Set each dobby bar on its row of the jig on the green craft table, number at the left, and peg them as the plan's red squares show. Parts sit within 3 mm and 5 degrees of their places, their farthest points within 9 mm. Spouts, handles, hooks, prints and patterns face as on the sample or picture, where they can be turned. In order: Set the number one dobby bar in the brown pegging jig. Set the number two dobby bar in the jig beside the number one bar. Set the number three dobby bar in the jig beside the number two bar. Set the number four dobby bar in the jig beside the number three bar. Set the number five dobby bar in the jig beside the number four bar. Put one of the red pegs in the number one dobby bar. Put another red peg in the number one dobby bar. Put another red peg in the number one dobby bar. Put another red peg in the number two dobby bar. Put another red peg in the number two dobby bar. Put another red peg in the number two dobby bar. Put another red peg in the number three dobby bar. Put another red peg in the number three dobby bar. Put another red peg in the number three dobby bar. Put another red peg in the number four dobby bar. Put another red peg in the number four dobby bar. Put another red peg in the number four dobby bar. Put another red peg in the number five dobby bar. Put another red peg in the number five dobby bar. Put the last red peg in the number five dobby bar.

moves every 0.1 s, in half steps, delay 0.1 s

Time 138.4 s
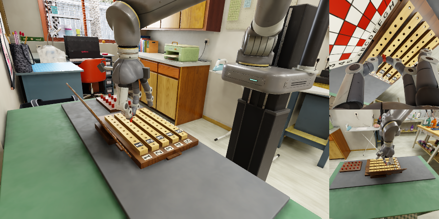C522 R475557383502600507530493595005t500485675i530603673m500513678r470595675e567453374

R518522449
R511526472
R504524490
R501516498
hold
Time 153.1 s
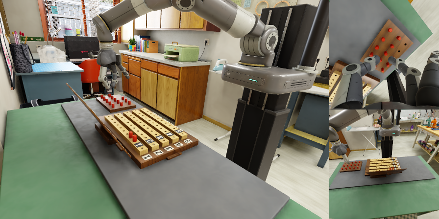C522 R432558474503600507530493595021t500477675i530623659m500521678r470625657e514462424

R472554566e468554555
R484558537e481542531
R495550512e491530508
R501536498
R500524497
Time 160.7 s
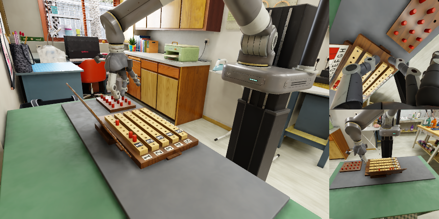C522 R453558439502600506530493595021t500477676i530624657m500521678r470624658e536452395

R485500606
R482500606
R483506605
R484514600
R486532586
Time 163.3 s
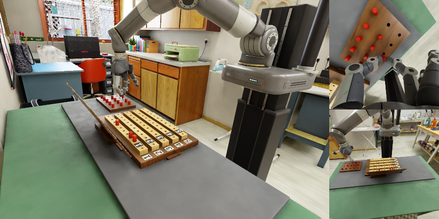C522 R447567479502600507530493595006t500484675i530617664m500513677r470617664e517459418

R534458413i500492505r500492505
R537480400i500492505r500492505
R540494397i500493504r500493504e555486434
R540500397i500493504r500493504e555492434
R540500397e557492441
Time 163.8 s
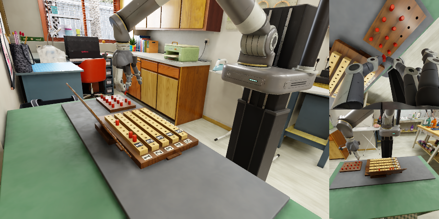C522 R456557456501600507530493595006t500484674i530605672m500513677r470605672e532449403

R540500397i500495502r500495502e557492446
R540500397e559496451
R538500395i500497501r500497501e559498453
R540500397i500496501r500496501e559500456
R540500397
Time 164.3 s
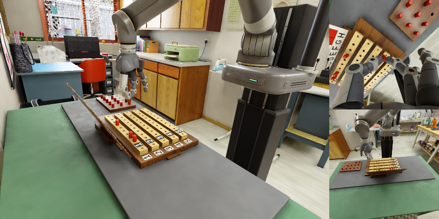C522 R467557427502600507530493595006t500484674i530597675m500513677r470598675e549448388

R540502397
R540502397
R538500398
R537504400
R536510407
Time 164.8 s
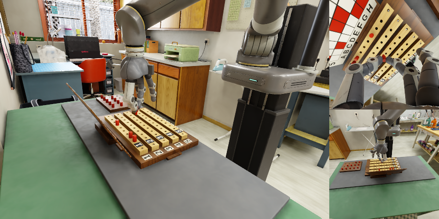C522 R478557398502600507530493595006t500484674i530594676m500513677r470594676e566448378

R526520430
R517526456e516524482
R507524480
R502520491
R500510500
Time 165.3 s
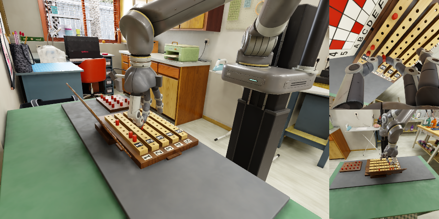C522 R484562382502600507530492595006t500484674i530594676m500513677r470594676e573454372

hold
R499500502
hold
hold
R500504500
R500510500
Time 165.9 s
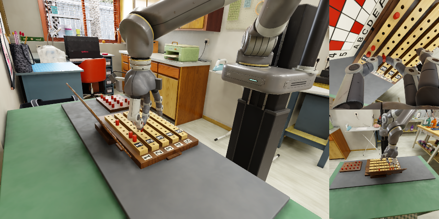C522 R484563381502600507530493595006t500485674i530594676m500513677r470594676e573454372

R500514500
R500516500
R500520500
R500524500
R500530500
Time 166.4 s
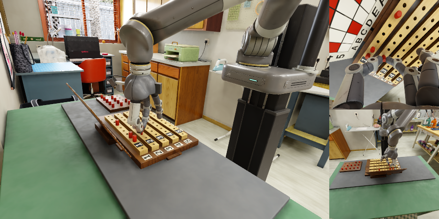C522 R484567381502600507530493595005t500485674i530594676m500513677r470594676e572456371

R500532500
R501528498
R500526500
R500526500
hold
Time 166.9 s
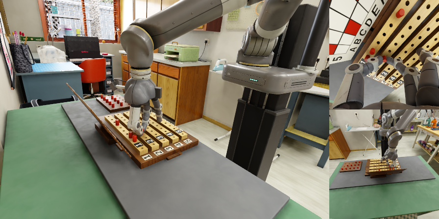C522 R484570381502600507530493595005t500486673i530594676m500514677r470594676e571458370

hold
R502512501t500513494m500476489
R500502500t500499500m500499500
R500500500t500499500m500501500
R500498500t500498500m500502500
R502496501t500497500m500502500
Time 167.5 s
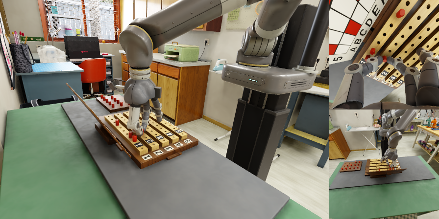C522 R484570381502600507530493595009t500484673i530594676m500517678r470594676e571458371

R502494501i500502499r500502499
R500482500t500498500i500504498m500501500r500504498
R496468505t500498501i500510495m500502500r500510495
R486456525t500497501i500515492r500515492
R474452551t500496502i500520488m500502500r500520488
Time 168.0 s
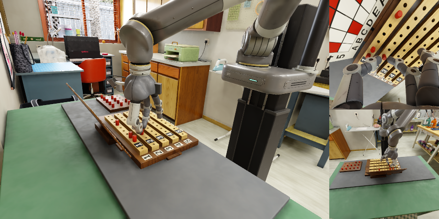C522 R483566381502600507530493595014t500481674i530598674m500519678r470598674e572455371

R460464576
R451480593t500497501i500511493r500511493e447488528
R450494597i500508494r500508494e440498530
R450498597i500506495r500506495e437500533
R450500597i500504496
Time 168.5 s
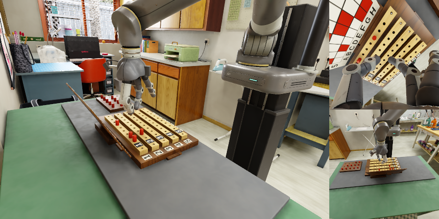C522 R473558402502600507530493595020t500477675i530620661m500521678r470621661e560450379

R450500597
R450500597
R450500597
R450500597
R450500597
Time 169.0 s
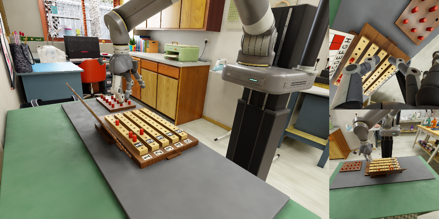C522 R459558429503600507530493595021t500477675i530624657m500521678r470624657e542451391

R450500597e441518552
R450500597e441522555
R450500597e443522562
R450500597
R450504597
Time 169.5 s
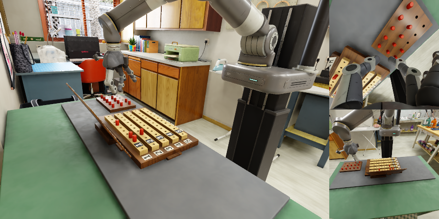C522 R445558456503600507530493595021t500477675i530624657m500521678r470624657e525456407

R451510593
R459534581
R468552565
R481558537
R494552510
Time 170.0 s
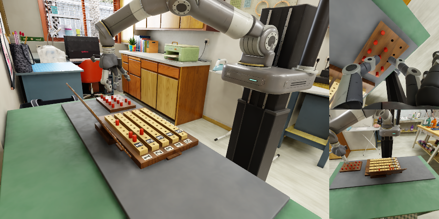C522 R433565480503600507530493595021t500477675i530624657m500521678r470624657e512466427

R501536498
R503522497
R501512498
hold
hold
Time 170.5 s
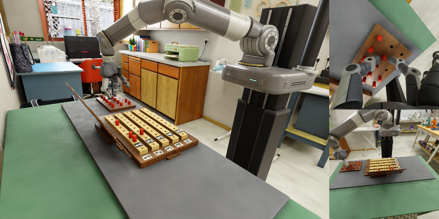C522 R432574481502600507530493595021t500477675i530624657m500521678r470624657e510471428

hold
hold
R498502499t500503500m500497500
R498504499t500504500m500496500
hold
Rt500504500m500496500
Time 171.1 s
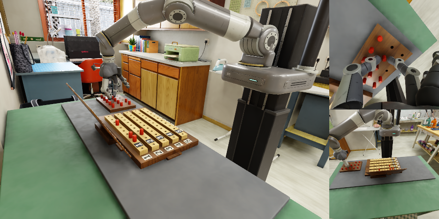C522 R432574481502600507530493595016t500479675i530624657m500518678r470624657e510471428

Rt500504500m500496500
Rt500504500m500496500
Rt500499500m500499500
R500498500t500510496i500498502m500483493r500497503
R500484500t500521490i500496504m500467482r500493506
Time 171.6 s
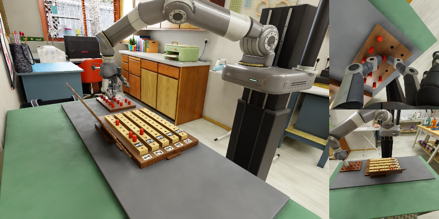C522 R432574481502600507530493595010t500482676i530624657m500516678r470624657e510471428

R501466498t500530484i500493506m500457473r500493506
R508442485i500492506m500459473r500492506e514468483
R516428469i500492506m500458473r500492506e523458470
R527438441i500492506r500492506e535454451
R541460416i500492505r500492505e545458433
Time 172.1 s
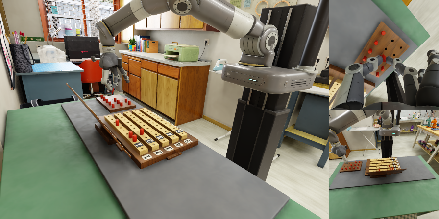C522 R434561477501600507530493595006t500484674i530615665m500513677r470613666e513464424

R546478402i500492505r500492505
R548492399i500492505r500492505
R547498400i500492505r500492504
R547500400i500492505
R548502399i500491504r500496502
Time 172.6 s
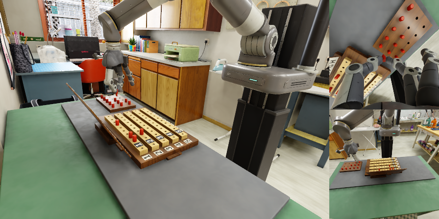C522 R447557450501600507530493595006t500484674i530603672m500513677r470601674e527454405

R548500399i500494503r500495502e558492439
R547500400e560496443
R549500402e560494449
R549500402e561494455
R547500400e558498458
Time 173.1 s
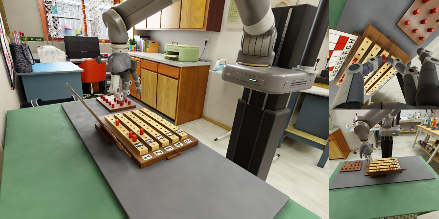C522 R460557422502600507530493595006t500484674i530596676m500513677r470595676e544451389

R546506402
R542510409
R532518433
R520526459
R509526481
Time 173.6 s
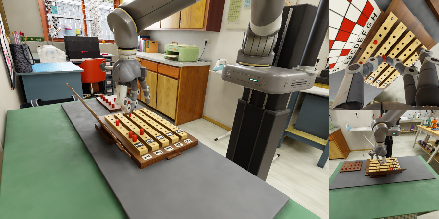C522 R471560399502600507530493595006t500484674i530596676m500513677r470595676e559452378

R504520493
R501512498
hold
hold
hold
R500504500
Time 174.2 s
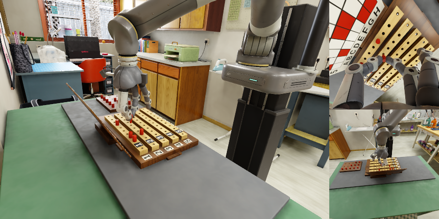C522 R472564397502600507530493595006t500484674i530596676m500513677r470595676e560454377

R499508502
R499514502
R500516500
R500520500
R500524500
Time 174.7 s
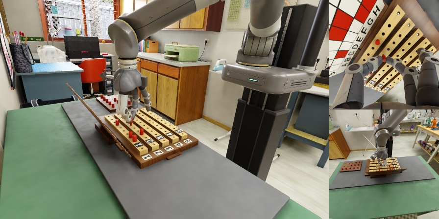C522 R472566397502600507530493595006t500484674i530596676m500513677r470595676e559456377

R501530498
R501532498
R500528497
R500526500
hold
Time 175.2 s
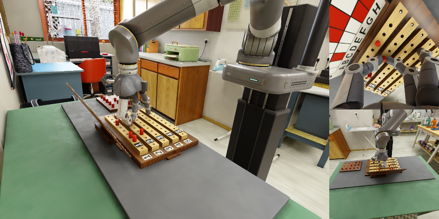C522 R472570397502600507530493595005t500485674i530596676m500514676r470595676e558458376

hold
hold
R500512500t500514494m500476489
R500502500t500499500m500499500
R500500500t500498500m500501500
R500500500t500497500m500501500
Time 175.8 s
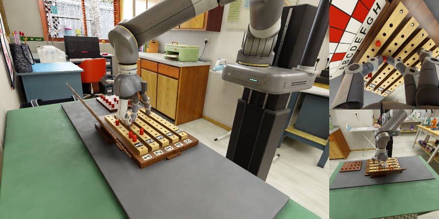C522 R472570397502600507530493595007t500485673i530596676m500515677r470595676e558458376

R500498500t500498500m500501500
R500494500
R500484500
R499472504m500501499
R494458522i500504498r500504498e502480510
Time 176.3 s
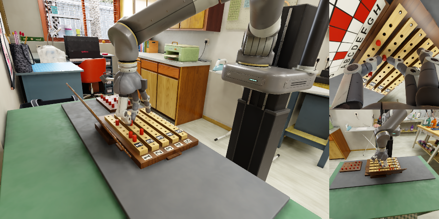C522 R472567397502600507530493595012t500482674i530595676m500518677r470595676e558457376

R489452543t500497501i500516491m500503500r500515492
R482462569t500496501i500519489m500503501r500520489
R476478588t500495502i500518488r500519488
R474492597i500515489r500515489
R474498600t500497501m500501501r500510492
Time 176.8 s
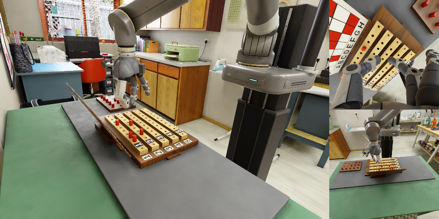C522 R467558414502600507530493595019t500479675i530615664m500520677r470615664e554450382

R474498600i500507495r500507494
R476500598
R476500598i500501499e452504540
R474500597i500501499e452506540
R474500597e452506546
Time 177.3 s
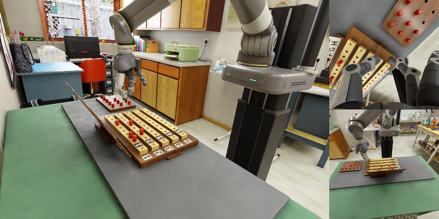C522 R460558441502600507530493595022t500477676i530623659m500521678r470624657e540449394

R476502598i500503497e452506551
R476508598e451510553
R476516591e452516551
R481538574e456528541
R487556552
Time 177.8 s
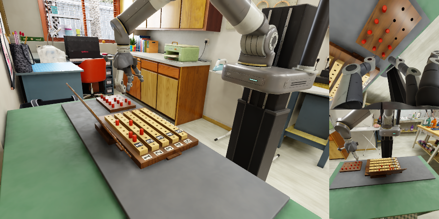C522 R454561467503600506530493595022t500476676i530622659m500521678r470624657e527452408

R493556526
R499544507
R503530500
R501520498
R500510500
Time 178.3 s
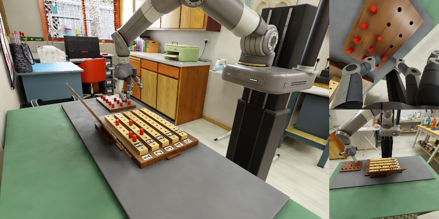C522 R453573472502600507530493595022t500476676i530622659m500521678r470624657e520459413

hold
hold
hold
R498500499t500504500i500502498m500494500
R498502499
Rt500504500
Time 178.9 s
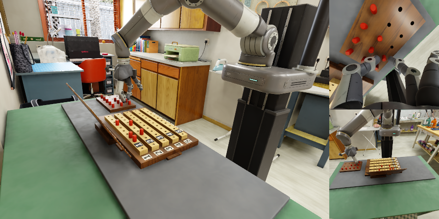C522 R452574472502600507530493595018t500478676i530622660m500519678r470624657e520460413

R502502501t500504500i500503497m500494499
Rt500504501m500494500
Rt500501500m500498500
Rt500510496i500502498m500484493r500497503
R500498500t500521489i500499501m500467481r500493506
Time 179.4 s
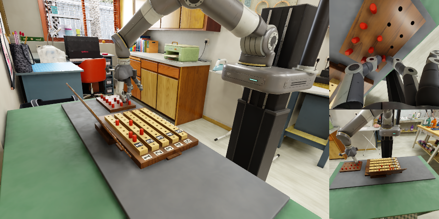C522 R452574472502600507530493595010t500481676i530621661m500514679r470624657e520460413

R500486500t500530484i500495504m500456471r500493506
R500468497i500493506m500458472r500492506
R502444486i500492506m500457472r500492506
R507428471i500493505r500492506
R512438441m500456472r500492505
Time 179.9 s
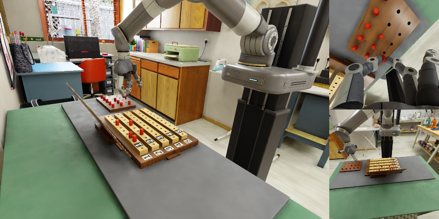C522 R453565470502600507530493595006t500484675i530611668m500513677r470613666e522456412

R515458412i500499501r500492505e548478449
R518478397r500492505e550490440
R520490392i500501499r500492505e549496444
R520498395e548500449
R518500394e545502452
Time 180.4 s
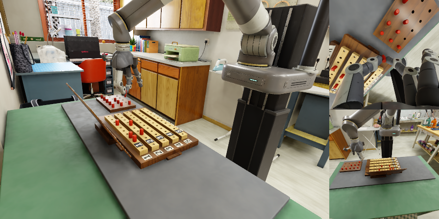C522 R457557445502600507530493595005t500484675i530607671m500513677r470602674e535450399

R520502392i500497502r500498501e545504454
R520502392e542508457
R520504398e540510460
R518510407e536512465
R512520431e522518474
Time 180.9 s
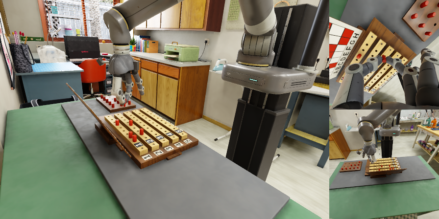C522 R463557416502600507530493595005t500484674i530605672m500513678r470599675e548451386

R507526458
R503526479
R501520493
R500510500
hold
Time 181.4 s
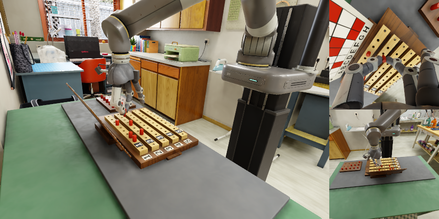C522 R464563407502600507530492595005t500484674i530604673m500513678r470599675e551456381

hold
R500500500
hold
R499504502
R497510503
R499516502t500527486i500501499m500455470r500499500
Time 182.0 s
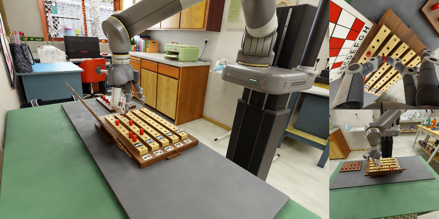C522 R464564408502600507530493595005t500484674i530604673m500513678r470599675e551456381

R500516500
R500510500
Ri500497501r500497501
hold
Ri500496502
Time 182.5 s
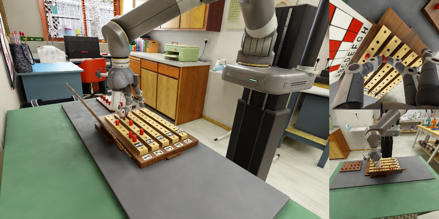C522 R464567408502600507530493595005t500485674i530604672m500513678r470597675e550458381

Ri500495502
R500510500
R500522500i500495502
R498526499
R498526499
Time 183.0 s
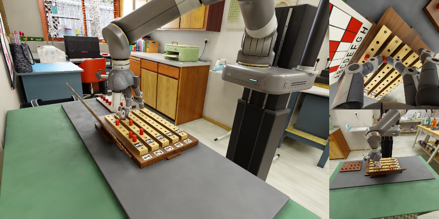C522 R464569408502600507530493595005t500485674i530597675m500513678r470595676e549459381

R500522500
R500524500
hold
hold
R500512500t500514494m500475488
R500502500t500500501m500499500
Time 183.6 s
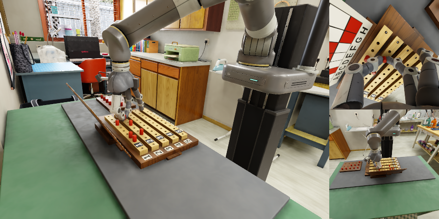C522 R464570408502600506530493595005t500486673i530596676m500514678r470595676e549459381

R500498500t500498500m500501500
R500498500t500497500m500502500
R500496500t500496499m500502499
R500492500m500502499
R500480500t500498500m500502499
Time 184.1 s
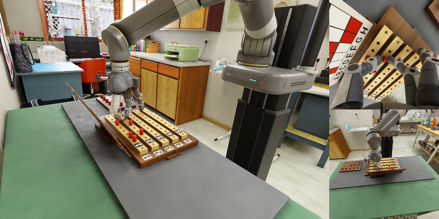C522 R464570407502600507530493595012t500483674i530596676m500518679r470595676e549459381

R499468504t500501500m500501500
R486458525t500499501i500514493m500503500r500514492
R471452549t500497502i500517491r500517491
R454464571t500496502i500516490r500517490
R445482587t500496502i500514490r500515490e441506544
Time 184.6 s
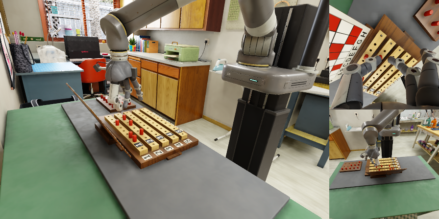C522 R460560413502600507530493595017t500480674i530606671m500521678r470605671e548454385

R443494593i500513490r500513490
R441498595i500510492r500510492
R443500593
R443500593i500503498
R443500593
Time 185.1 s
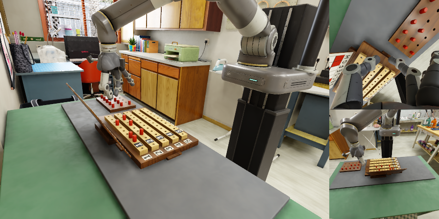C522 R445558438503600507530493595021t500477676i530623658m500522678r470623658e530457399

R444500592r500501499
R444500592e447532570
R444502592i500502498e448538574
R443504593i500502498
R444512592
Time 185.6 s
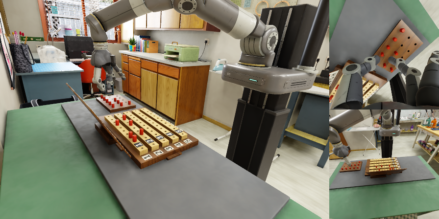C522 R429558464503600507530493595021t500477676i530623659m500522678r470624657e514465420

R452534580
R462554559i500503497
R478558531
R492550509
R500536497
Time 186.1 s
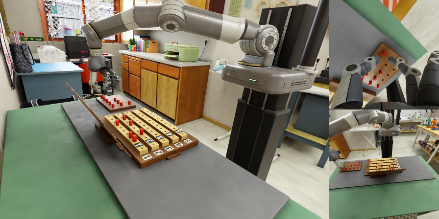C522 R417568483503600507530493595021t500477676i530623659m500522678r470624657e505479440

R501522498
R501512498
hold
hold
hold
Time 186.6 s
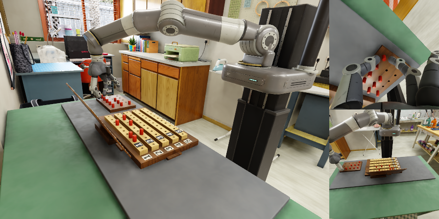C522 R417574482502600507530493595021t500477676i530623659m500522678r470624657e504482440

R499502502t500504500i500502498m500496500
R499504502t500505500m500495500
Rt500505500
Rt500505500m500495500
Rt500505500m500495500
